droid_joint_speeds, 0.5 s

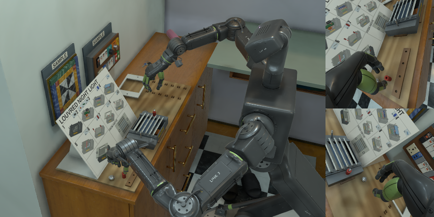R joints 104 59 -107 104 85 -46 17, 525 -224 143, 1 1 -100, 85 52 2, 23, tips 15 28 125, 24 66 125, 6 66 126, -10 40 66, -21 39 59. L joints 51 55 -50 100 78 -63 -13, 506 224 66, 0 0 -100, -67 74 0, 27, tips 15 -26 124, 24 -68 125, 6 -68 125, -10 -40 66, -21 -40 59. Torso joints 355. Base. Camera 60 1225 1181, 22 -76 -61, -96 -29 2

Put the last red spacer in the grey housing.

[-0.19, -0.01, 0.22, -0.66, 0.96, -0.31, -1.69, 0.76, 0.000, 0.000, 0.000, 0.000, 0.000, 0.000, 0.000, 0.000, 0.000, 0.000, 0.000, 0.000, 0.000, 0.000, 0.000, 0.00, 0.00, 0.00, 0.00, 0.00, 0.00, 0.00, 0.72, 0.000, 0.000, 0.000, 0.000, 0.000, 0.000, 0.000, 0.000, 0.000, 0.000, 0.000, 0.000, 0.000, 0.000, 0.000, 0.001, 0.000, 0.000, 0.000]
